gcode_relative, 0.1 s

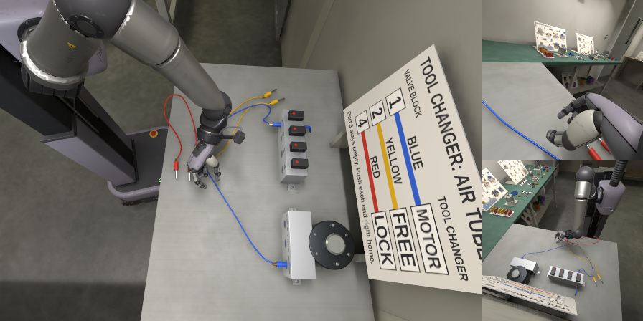R 338 -418 84, 20 -54 -82, -94 -33 -1, 14, tips 13 21 104, 13 58 105, 5 36 62, -8 34 56. Base. Camera 342 -598 705, 14 33 -93, 97 -25 5

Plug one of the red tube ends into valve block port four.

G91 G1 X-8.5 Y24.0 Z-2.6 A0.2 B-0.1 C-5.5 S13.7
